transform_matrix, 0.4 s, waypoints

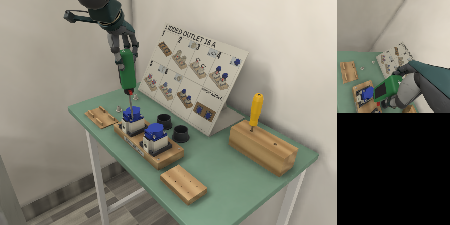R 385 -411 276, -4 -3 -100, 65 -76 0, 43, tips 8 18 124, 25 74 126, 7 79 125. Base. Camera -371 -174 608, 75 -38 -54, -44 -90 1
matrix: 0.757 0.652 -0.037 0.385 0.651 -0.758 -0.031 -0.411 -0.049 -0.001 -0.999 0.276; gripper: 0.043; thumb: 0.008 0.018 0.124; index: 0.025 0.074 0.126; middle: 0.007 0.079 0.125
base: 0.000 0.000 0.000

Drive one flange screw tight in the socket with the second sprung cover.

matrix: 0.758 0.652 -0.038 0.385 0.651 -0.759 -0.032 -0.412 -0.049 0.000 -0.999 0.278; gripper: 0.028; thumb: 0.009 0.030 0.122; index: 0.024 0.066 0.124; middle: 0.007 0.074 0.124
